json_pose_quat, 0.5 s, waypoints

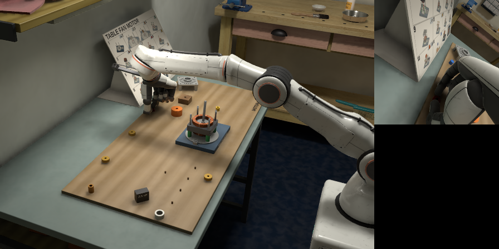R 840 -148 9, 5 0 -100, 6 -100 0, 4, tips 25 47 155, 26 82 156, 9 63 91, -14 59 82, -31 59 74. Base. Camera 213 1103 766, 31 -81 -50, -92 -38 4
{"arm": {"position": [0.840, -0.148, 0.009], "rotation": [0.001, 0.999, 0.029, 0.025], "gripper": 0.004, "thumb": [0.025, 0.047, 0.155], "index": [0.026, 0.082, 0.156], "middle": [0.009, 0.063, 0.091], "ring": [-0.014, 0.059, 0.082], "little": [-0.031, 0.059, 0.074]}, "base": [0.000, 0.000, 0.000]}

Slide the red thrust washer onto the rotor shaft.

{"arm": {"position": [0.830, -0.144, 0.029], "rotation": [0.001, 0.998, 0.055, 0.024], "gripper": 0.001, "thumb": [0.025, 0.049, 0.154], "index": [0.026, 0.080, 0.156], "middle": [0.009, 0.063, 0.092], "ring": [-0.014, 0.060, 0.080], "little": [-0.030, 0.059, 0.073]}, "base": [0.000, 0.000, -0.001]}
